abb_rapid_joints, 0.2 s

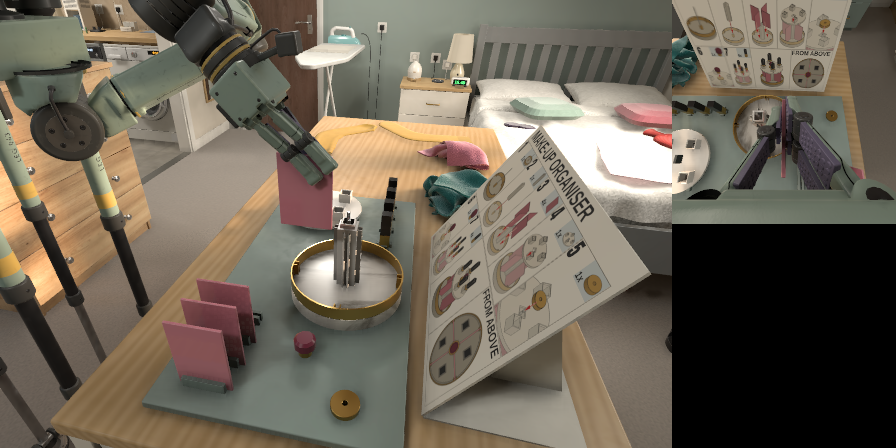R joints -42 111 68 116 103 91 -77, 746 -144 267, 67 1 -74, 1 -100 0, 3. Torso joints 618. Base. Camera 860 -587 458, -17 84 -52, 98 21 1
MoveAbsJ [-42.1,110.8,67.9,116.4,102.9,90.9,-77.3], vmax, fine, tool0;
g_MoveTo 3.0;
Set_torso [618.1];
Set_base [0.0,0.0,0.0];

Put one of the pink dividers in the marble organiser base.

MoveAbsJ [-42.5,111.1,67.6,108.7,102.9,89.0,-69.5], vmax, fine, tool0;
g_MoveTo 0.0;
